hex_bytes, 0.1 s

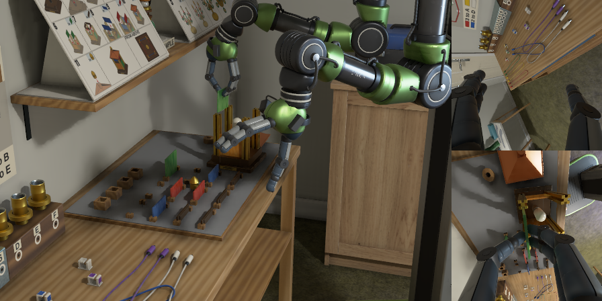R -10 568 1881, 3 99 -11, 92 -7 -38, 0, tips 0 -9 145, 12 8 147, -12 8 147. L 41 518 1224, -63 71 -31, 64 71 31, 126, tips 0 75 145, 12 -74 147, -12 -74 147. Base. Camera 790, 0 37 93, 100 0 0

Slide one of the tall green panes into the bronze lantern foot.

7F97FE81E80081C802FFF800800800800800800800800800800800800800800800000800800800800800800800800800800800800
